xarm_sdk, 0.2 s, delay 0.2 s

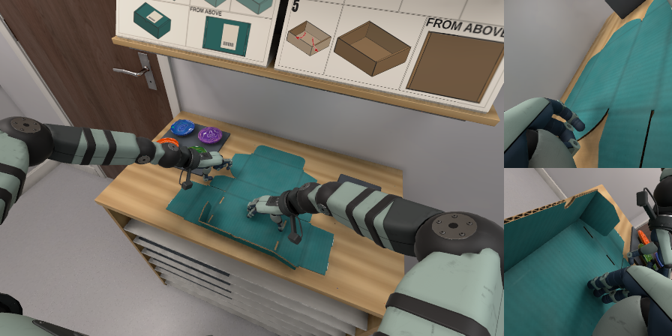R 503 -47 13, 2 2 -100, 10 99 3, 81, tips 13 -9 103, 18 89 104, 3 89 105, -11 90 102. L 615 147 8, 18 -18 -97, -75 61 -26, 34, tips 10 -7 93, 12 -71 93, 5 -37 62, -9 -34 56. Base. Camera 153 -125 645, 62 22 -75, 36 -93 2
right.set_servo_cartesian([502.8, -47.1, 13.0, 178.5, 1.1, 174.2])
right.set_gripper_position(850)
right.move_thumb(13.2, -8.7, 102.6)
right.move_index(17.7, 89.0, 104.3)
right.move_middle(3.5, 89.1, 105.1)
right.move_ring(-10.6, 89.9, 102.2)
left.set_servo_cartesian([615.0, 147.5, 8.5, -165.0, -1.3, -129.6])
left.set_gripper_position(361)
left.move_thumb(10.2, -6.8, 93.0)
left.move_index(12.5, -70.7, 92.6)
left.move_middle(5.0, -36.6, 62.2)
left.move_ring(-8.6, -34.0, 55.8)
base.move(0.0, 0.0, 0.0)

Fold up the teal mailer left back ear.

right.set_servo_cartesian([499.3, -50.4, -1.9, 180.1, 0.1, 174.3])
right.move_thumb(13.8, -6.0, 102.6)
right.move_middle(4.0, 88.0, 106.9)
left.set_servo_cartesian([615.0, 146.7, 10.4, -153.1, -16.0, -131.3])
left.set_gripper_position(341)
left.move_thumb(16.2, -8.8, 93.0)
left.move_index(13.2, -70.2, 92.7)
left.move_middle(5.0, -35.9, 62.2)
left.move_ring(-8.6, -34.1, 55.8)
base.move(0.1, -0.1, 0.0)
